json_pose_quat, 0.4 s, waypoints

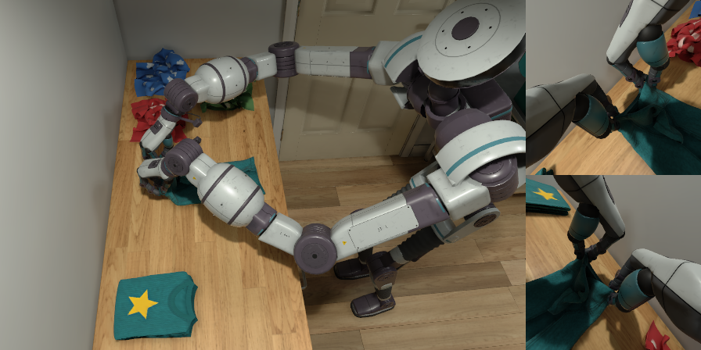R 896 -244 890, 0 0 -100, 91 41 0, 0, tips 20 45 153, 30 62 155, 5 60 153. L 908 -128 889, 1 0 -100, -90 44 -1, 0, tips 21 -43 153, 31 -61 154, 7 -59 153. Base. Camera 801 720 2019, -17 -59 -79, -98 20 5
{"right": {"position": [0.896, -0.244, 0.890], "rotation": [0.002, 0.545, 0.839, -0.001], "gripper": 0.000, "thumb": [0.020, 0.045, 0.153], "index": [0.030, 0.062, 0.155], "middle": [0.005, 0.060, 0.153]}, "left": {"position": [0.908, -0.128, 0.889], "rotation": [0.002, -0.531, 0.848, -0.003], "gripper": 0.000, "thumb": [0.021, -0.043, 0.153], "index": [0.031, -0.061, 0.154], "middle": [0.007, -0.059, 0.153]}, "base": [0.000, 0.000, 0.000]}

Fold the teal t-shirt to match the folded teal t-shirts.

{"right": {"position": [0.865, -0.244, 0.917], "rotation": [0.000, 0.545, 0.839, -0.002], "thumb": [0.026, 0.081, 0.137], "index": [0.028, 0.038, 0.143], "middle": [0.007, 0.053, 0.149]}, "left": {"position": [0.877, -0.128, 0.915], "rotation": [0.000, -0.530, 0.848, -0.001], "thumb": [0.026, -0.078, 0.139], "index": [0.028, -0.037, 0.143], "middle": [0.007, -0.050, 0.148]}}
